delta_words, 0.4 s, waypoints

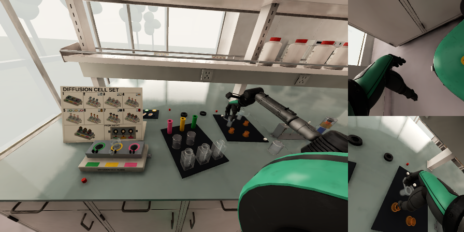R 376 384 622, -1 100 0, 7 0 100, 56, tips 14 11 124, 23 82 125, 6 82 125, -10 41 66, -21 39 59. L -312 925 -182, -7 98 -20, 47 -14 -87, 96, tips 15 12 123, 21 -106 124, 4 -106 125, -13 -107 122, -28 -104 102. Base. Head -32 28. Camera 1344, 3 54 84, 100 -5 0

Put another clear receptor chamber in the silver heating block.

R right 38 down 3 away 39 cw 18 open 1t500501500i500499500m500499500r500500499l500500500 L right 0 B500500500
